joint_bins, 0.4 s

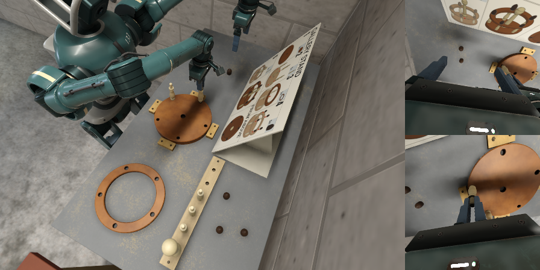R joints 120 -11 -108 81 -55 74 -99, 370 134 133, 0 -1 -100, 1 -100 1, 10. L joints 122 57 -99 91 -72 108 -144, 449 329 250, -1 0 -100, 0 -100 0, 110. Torso joints 420. Base. Camera 637 -426 820, -20 45 -87, 90 44 2

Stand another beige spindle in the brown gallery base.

122 126 123 130 123 121 130 0 128 128 128 127 128 128 127 255 128 128 128 128
